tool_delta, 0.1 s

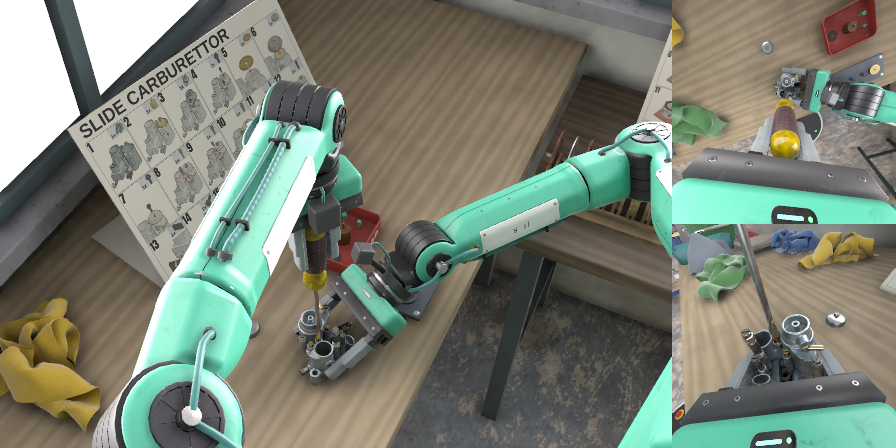R -33 1033 648, -74 46 -48, -55 0 84, 75. L -30 804 642, 4 100 -7, 88 0 47, 31. Base. Camera 1053, -1 76 65, 100 1 0

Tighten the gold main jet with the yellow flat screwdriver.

R500500500500500500490 L500500501501500500469 B500500500
